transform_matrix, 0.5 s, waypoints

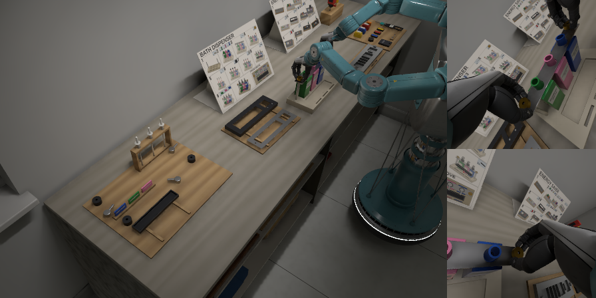R 592 -111 155, -1 0 -100, 68 -73 0, 24, tips 16 27 124, 23 66 125, 6 67 125. L 644 133 155, 0 1 -100, -80 60 1, 24, tips 15 -28 124, 23 -66 125, 6 -67 125. Base. Camera 378 1563 1139, 29 -64 -72, -91 -42 1
right matrix: 0.732 0.681 -0.006 0.592 0.681 -0.732 -0.003 -0.111 -0.006 -0.002 -1.000 0.155; gripper: 0.024; thumb: 0.016 0.027 0.124; index: 0.023 0.066 0.125; middle: 0.006 0.067 0.125
left matrix: -0.599 -0.801 -0.003 0.644 -0.801 0.599 0.010 0.133 -0.007 0.009 -1.000 0.155; gripper: 0.024; thumb: 0.015 -0.028 0.124; index: 0.023 -0.066 0.125; middle: 0.006 -0.067 0.125
base: 0.000 0.000 0.000

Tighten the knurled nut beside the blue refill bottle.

right matrix: -0.185 0.983 -0.012 0.592 0.983 0.185 -0.002 -0.113 0.001 -0.012 -1.000 0.156; gripper: 0.026; index: 0.023 0.067 0.125; middle: 0.006 0.068 0.125
left matrix: 0.367 -0.930 -0.008 0.644 -0.930 -0.367 0.001 0.131 -0.004 0.007 -1.000 0.156; thumb: 0.016 -0.028 0.124; middle: 0.006 -0.068 0.124
